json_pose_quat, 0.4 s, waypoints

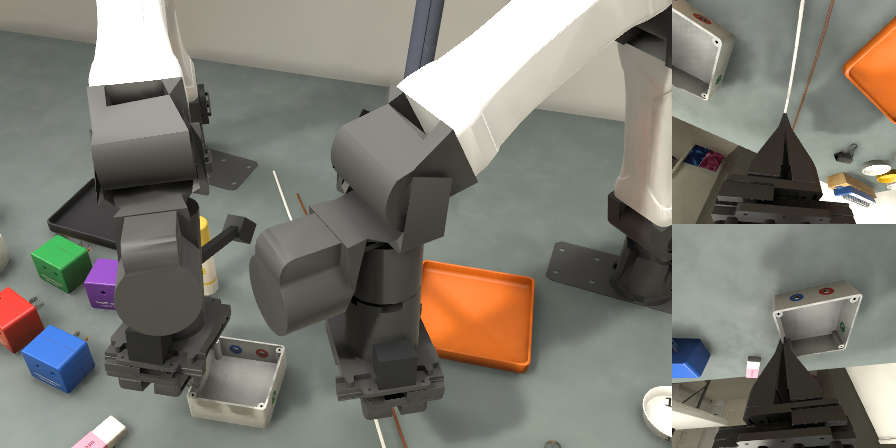R 382 -72 29, 24 6 -97, -22 98 0, 1. L 335 82 44, 13 7 -99, -57 82 -2, 0. Camera 696 216 563, -69 -31 -65, -40 91 -1
{"right": {"position": [0.382, -0.072, 0.029], "rotation": [0.123, -0.111, 0.986, 0.016], "gripper": 0.001}, "left": {"position": [0.335, 0.082, 0.044], "rotation": [0.074, -0.299, 0.951, 0.013], "gripper": 0.000}}

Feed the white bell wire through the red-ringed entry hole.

{"right": {"gripper": 0.000}, "left": {"position": [0.266, 0.051, 0.044], "rotation": [0.078, -0.237, 0.966, -0.064]}}
